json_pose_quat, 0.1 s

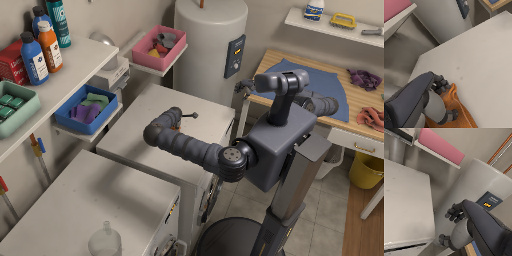R 459 -376 986, 22 11 -97, 97 -15 21, 42, tips 15 19 124, 21 75 125, 4 75 125, -13 76 122, -27 78 109. L 587 -10 876, -3 2 -100, -75 66 4, 52, tips 15 -12 124, 21 -79 125, 4 -78 125, -12 -79 122, -28 -81 109. Base. Camera -346 933 2224, 46 -53 -71, -71 -70 6
{"right": {"position": [0.459, -0.376, 0.986], "rotation": [0.032, 0.750, 0.649, 0.122], "gripper": 0.042, "thumb": [0.015, 0.019, 0.124], "index": [0.021, 0.075, 0.125], "middle": [0.004, 0.075, 0.125], "ring": [-0.013, 0.076, 0.122], "little": [-0.027, 0.078, 0.109]}, "left": {"position": [0.587, -0.010, 0.876], "rotation": [0.009, 0.412, -0.911, -0.017], "gripper": 0.052, "thumb": [0.015, -0.012, 0.124], "index": [0.021, -0.079, 0.125], "middle": [0.004, -0.078, 0.125], "ring": [-0.012, -0.079, 0.122], "little": [-0.028, -0.081, 0.109]}, "base": [0.000, 0.000, 0.000]}

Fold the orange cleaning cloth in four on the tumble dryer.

{"right": {"thumb": [0.015, 0.018, 0.124], "middle": [0.004, 0.076, 0.125]}, "left": {"position": [0.584, -0.008, 0.875], "rotation": [0.008, 0.412, -0.911, -0.012], "gripper": 0.065, "thumb": [0.015, -0.002, 0.123], "index": [0.021, -0.084, 0.125], "middle": [0.004, -0.083, 0.125], "ring": [-0.012, -0.085, 0.122], "little": [-0.028, -0.087, 0.109]}}
